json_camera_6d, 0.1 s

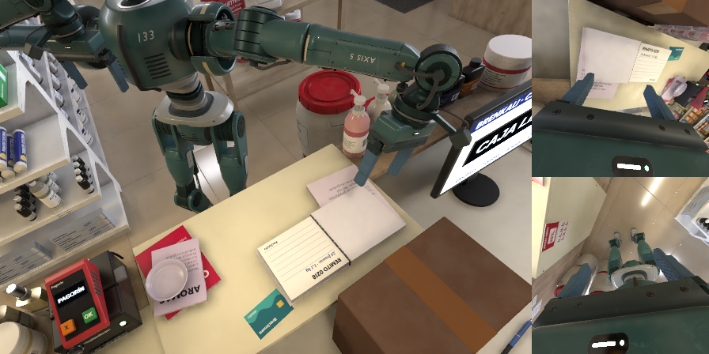R -385 -218 754, 13 62 77, -95 -13 27, 110. L 216 -7 614, -21 76 61, -83 19 -52, 88. Camera 656, -13 -62 -77
{"right": {"position": [-0.385, -0.218, 0.754], "rotation": [-0.266, 0.772, -0.577, -0.955, -0.128, 0.268], "gripper": 0.110}, "left": {"position": [0.216, -0.007, 0.614], "rotation": [0.514, 0.621, -0.591, -0.831, 0.191, -0.522], "gripper": 0.088}}

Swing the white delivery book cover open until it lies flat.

{"right": {"position": [-0.385, -0.218, 0.753], "rotation": [-0.266, 0.772, -0.577, -0.955, -0.128, 0.268], "gripper": 0.110}, "left": {"position": [0.214, -0.008, 0.611], "rotation": [0.515, 0.623, -0.590, -0.830, 0.190, -0.524], "gripper": 0.088}}
